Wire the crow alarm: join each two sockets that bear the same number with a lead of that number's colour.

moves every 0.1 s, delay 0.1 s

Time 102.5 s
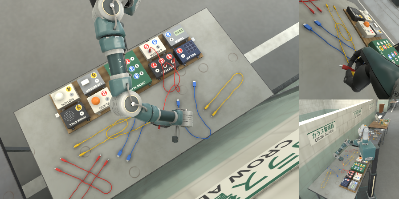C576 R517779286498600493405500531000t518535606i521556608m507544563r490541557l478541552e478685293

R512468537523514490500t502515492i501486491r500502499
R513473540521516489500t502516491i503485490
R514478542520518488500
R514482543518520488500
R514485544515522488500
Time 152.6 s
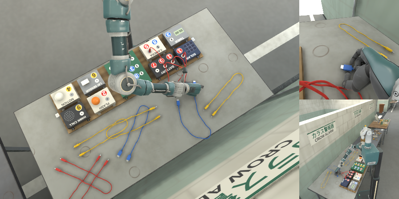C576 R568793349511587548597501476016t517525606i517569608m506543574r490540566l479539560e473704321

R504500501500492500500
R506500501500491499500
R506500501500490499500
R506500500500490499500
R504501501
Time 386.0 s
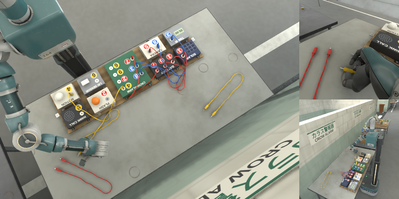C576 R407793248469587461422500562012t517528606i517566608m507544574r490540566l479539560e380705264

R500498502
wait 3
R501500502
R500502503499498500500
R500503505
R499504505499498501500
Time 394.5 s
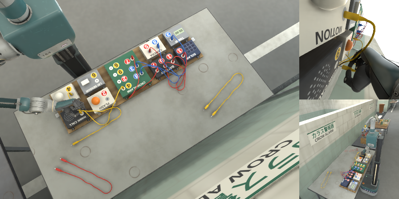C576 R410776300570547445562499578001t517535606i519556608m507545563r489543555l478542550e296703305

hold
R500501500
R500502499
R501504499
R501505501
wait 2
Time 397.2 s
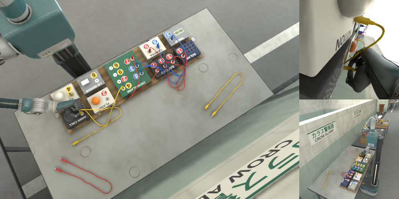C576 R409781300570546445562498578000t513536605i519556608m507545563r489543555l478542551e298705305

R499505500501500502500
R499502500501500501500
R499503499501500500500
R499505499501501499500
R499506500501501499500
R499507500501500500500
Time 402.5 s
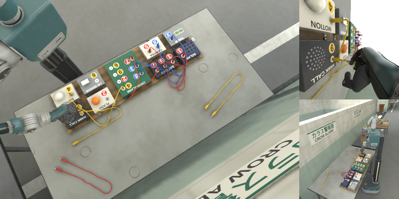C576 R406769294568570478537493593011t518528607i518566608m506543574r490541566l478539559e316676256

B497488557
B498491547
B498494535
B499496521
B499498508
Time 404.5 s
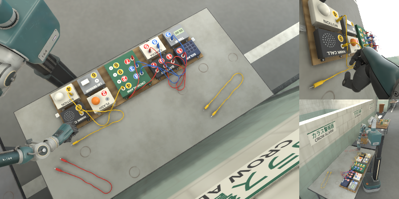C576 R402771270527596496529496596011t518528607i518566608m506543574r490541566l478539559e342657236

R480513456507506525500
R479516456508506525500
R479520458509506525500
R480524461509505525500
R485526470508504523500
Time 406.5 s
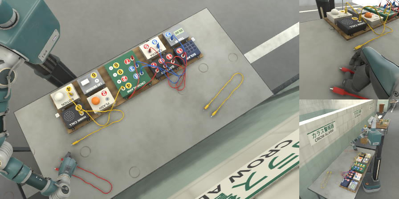C576 R385795237454587520540501592011t518528607i518566608m506543574r490541566l478539559e353704246

R500504501
R500505501
R500505501
R500504501
R500504502
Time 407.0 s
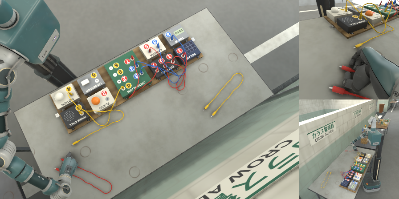C576 R385798237454587520540500592011t518528607i518566608m506543574r490541566l478539559e355706246

R499504502
R499504501
R499499501
Rt499500500
hold
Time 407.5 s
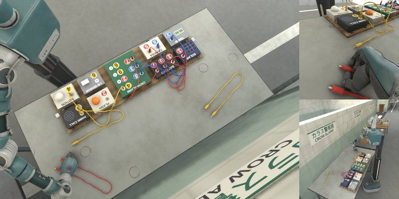C576 R385799237454587520540500592011t518528606i518566607m506543574r490541566l478539559e356707247

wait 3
Rt500504500i500496500
Rt500505500
Ri500495500
Ri500495500
hold
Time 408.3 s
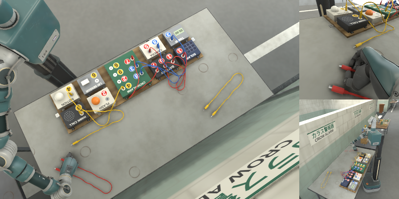C576 R385799237454587520540500592005t517532606i518562608m506543574r490541566l478539559e356707247

Rt500501500i500495500
Rt500502500i500495500
Rt500501500
Rt501503498i501496498
Rt502510494i502491494m500500497r500500497l501500498
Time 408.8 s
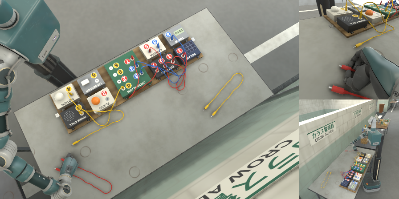C576 R385799237454587520540500592001t517534607i518557608m506543574r490541566l478539559e356707247

Rt502513493i503489492
Rt501507497i501494496m500500497r500500497l501501497
Ri500493496m500500497r500500497l501500497
Rm500500497
R499498502t501507497i500493497m500500497r500500497l500500498
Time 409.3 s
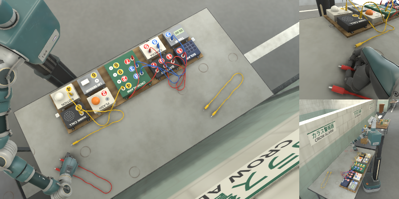C576 R385799237454587520540500592000t517535606i520556607m506543570r490541562l479540556e356707247

R499496502m500500497r500500497l500500498
R499491501
R500484502m500500497r500501497l500501498
R502475504499500498500
R505465509498499494500
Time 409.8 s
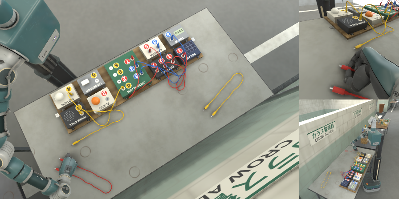C576 R384795237454587520540501592000t518535606i519556608m506543566r490540558l479540553e353704246

R509458516496497490500t501508496m500501498r500501499l500501499
R515457525495496487500t502510495i502491495l500501499
R520461532495496486500t502512494i502489494
R523467536495496485500t502513493i502488492m500501499r499501499
R524472539495496485500t502515492i502486491
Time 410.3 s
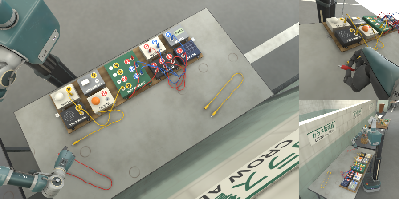C576 R391775246470595511535501594000t518535606i520556608m506544563r490542557l478542551e341682240

R525476541495496485500t502516490i502485489
R526479542496496485500i503485490
R527482543496496484500t502516491
R528485543496496484500
R528487544496495484500
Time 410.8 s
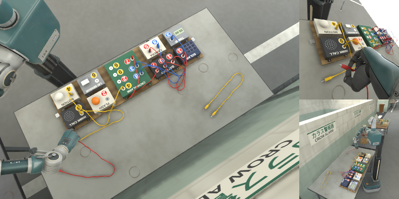C576 R405763267496600500528501596000t518536606i519556608m506545562r490543556l478542551e340665237

R528489544497495485500
R528491545497496485500
R528493545497496484500
R528495545497496484500
R527497545497496485500
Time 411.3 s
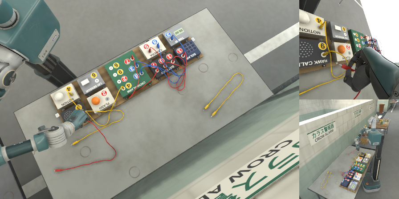C576 R421757290524597495520500598000t518536606i519556608m506545562r490543556l478542551e340677239

R528498545497495485500t501514491
R528500545498495484500t501513493i503487492r500501499
R528501545498495484500t501508496i502491495l500501499
R527503545498496485500t501506497i502493496
R527506544498496485500t501507496i502492495
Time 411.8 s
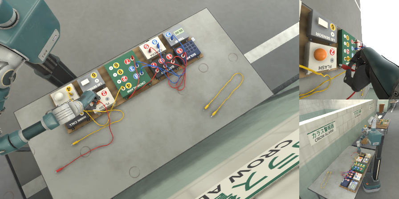C576 R437756313551586494512500599000t518536606i519556608m506545562r490543556l478542551e343706251

R526509544498495484500t500509495i501490494l501499500
R526512544499495484500t501511494i501489493e511533534
R525515542499496484500t501513493i502487492e512528532
R525520540499496484500t502514492i503486491
R521525536500495485500t502516491i504485490
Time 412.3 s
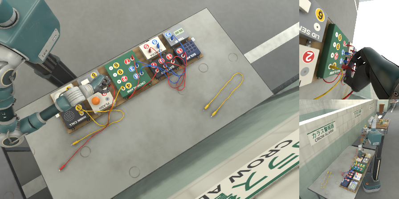C576 R452761336573568497504500600000t518535606i519556608m506545562r490543555l478542550e349728270

R516528528500496487500
R511527518500497490500
R505524510500498494500
R502517504500499497500t501515492i503485490
R500509501t500510495i502489493
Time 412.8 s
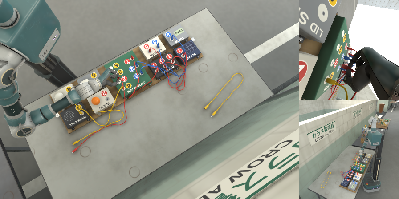C576 R460774350586551502498500600000t518536606i519556608m506545562r490543555l478542550e355735279

Rt500507496i501492495
Rt501509496i500490494
Rt503511494i498489493
Rt502513493i502488492
Rt502514492i503486491
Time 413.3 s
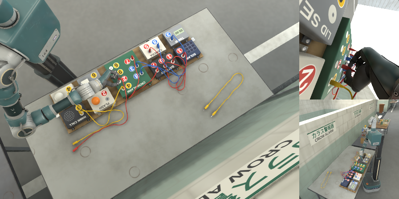C576 R461776350586550502498500600000t518535606i519556608m506545562r490543555l478542550e355735278

Rt502516491i503485490
hold
Ri503485490
hold
hold
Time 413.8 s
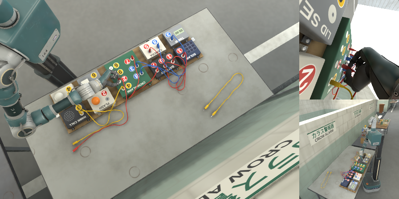C576 R461776350586550502498500600000t518535606i519556608m506545562r490543555l478542550e355735278

hold
hold
hold
hold
R500501503497499497500t502518490i504483488e496502506
R501502504494498494500t502518489
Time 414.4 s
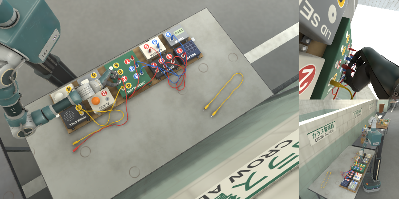C576 R461776349587550502498500600000t518536606i519556608m506545562r490543555l478542550e355735278

R500502504492499493500i504483487e490504516
R500502503492499493500e488504518
hold
hold
hold
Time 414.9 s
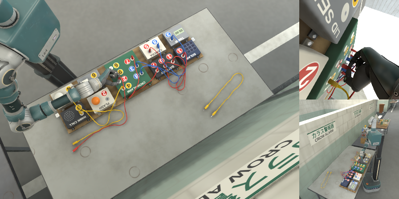C576 R461776350591541499496511599000t518536606i519556608m506545562r490543555l478542550e351737285

hold
hold
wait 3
R500501501498500499500
R500502500e496501506
R500504500e496501506
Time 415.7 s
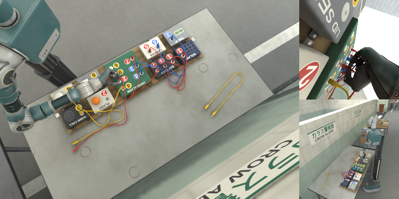C576 R461776350591541498496512599000t518536606i519556608m506545562r490543555l478542550e351737285

R500504500499500500500
R500503501
hold
hold
R498502500t502516491i504483488
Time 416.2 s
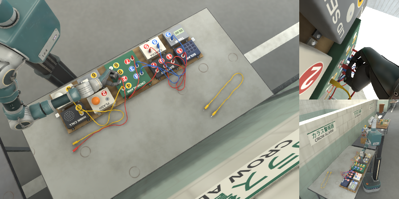C576 R461778350592540498497513599000t518536606i519556608m506545562r490543555l478542550e350737288

R497502500t501514492i503485489
R496502500t501513493i503486490
R495502499t501512494i503487491
R495503499t501511494i502487491
R496503499500500501500t501510495i502488492
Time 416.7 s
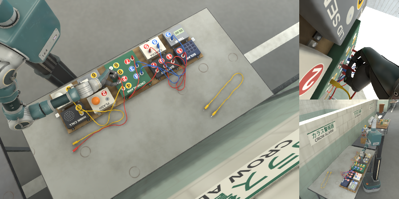C576 R460778350592540498497513599000t518536606i519556608m506545562r490543555l478542550e349737287

hold
R499502498
R499502498t501509496
Rt502508496
hold
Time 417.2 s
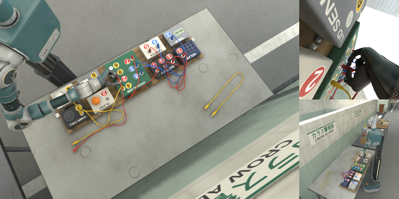C576 R459778350591541498497512599000t517536605i523558609m506545562r490543555l478542550e349736287

Rt503511495i499484488m500500501r500500501l500500501
R500502498502500502500t504519490i501478482
R501502498505500504500t504522486i502476478
R502502498507500505500t505523486i505475479
R502502498507500505500
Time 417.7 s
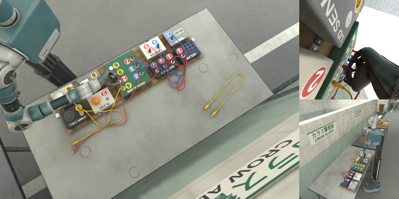C576 R459778349590543500497508600000t517536606i519557609m506545563r490543556l478542551e350736285

R500504498504500503500r500500499
R499506498
R498508499500500501500
R498509499
R499510498
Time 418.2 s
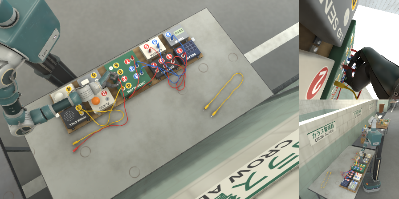C576 R460779349589546503497501600000t517536606i518557608m506545563r490543556l478542551e353735281

R499511498
R498513498
R497514498t505523484i506476481m500500499
hold
hold
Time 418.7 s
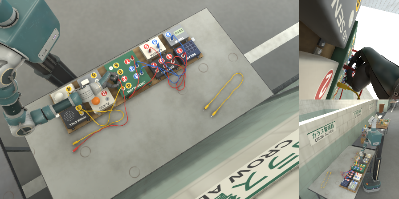C576 R460781349589546503497500600000t516537605i518557608m506545563r490543556l478542551e354735280

R499506498
R499502498t504518489i504480487
Rt501506497i501492496
Rt500499500i500500499
Rt500498500i500501500
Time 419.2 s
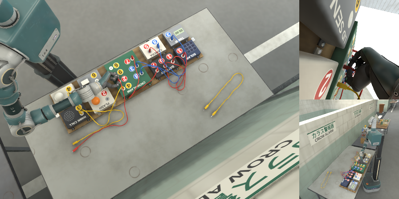C576 R459781349588547503496501600000t515537605i518558609m506545562r490543556l478542551e354735280

Rt500497500i500501499
Rt500496501i500501499
R501500500t500495501i499505499m500499502r500499501l500499501
Rt501497500m500499506r500499502l500500503
Rt502498500i500504499m500500507r500498506l501498505
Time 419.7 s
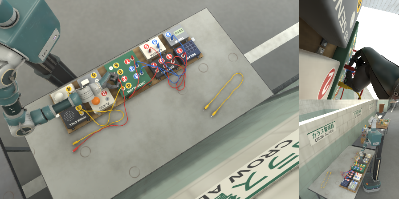C576 R459782348588547502496501600007t515532606i518563608m506544563r490542556l478541552e353735280

Ri500501499m500500506r500499504l501499503
R498499502t501497501i500501500m500500506r500497504l501498504
R489494502m500499505r500498503
R479486500500499500500r500499503l501499503
R480471495500496501500t500499500r500500502e484486483
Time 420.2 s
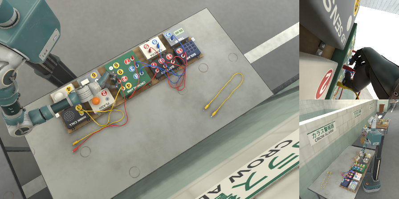C576 R457780348588547503496501600011t517529607i517566608m506544573r490539563l478539558e351734280

R487460489500493502500r500500502e495482470
R489458477500490504500r500500502l500500501e506471452
R485464468499488505500r500501501e512456437
R480471460499487507500r500501501e513444435
R478478456498487509500
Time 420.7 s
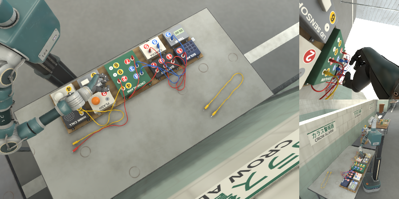C576 R447761337583553517480502598011t517528606i517566608m506543574r490540565l479539559e350721261

R477484455497487510500
R476488455497488511500
R476492454496489513500
R476495453494490514500
R476499453493491514500
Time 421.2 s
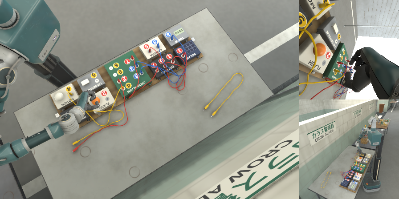C576 R434755313565570529458501591011t517528606i517566608m506543574r490540566l479539560e349693241

R476503453492491516500
R477506454491492517500
R477508454490493518500
R477511455488493519500
R477514456487494519500
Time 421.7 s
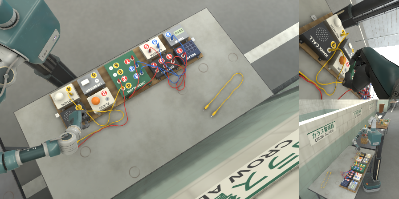C576 R420758287537589525444500583011t517528606i517566608m506543574r490540566l479539560e348682237

R477517458486495520500
R478520459484495521500
R479525461483495522500
R480529463482496522500
R482533467481497523500
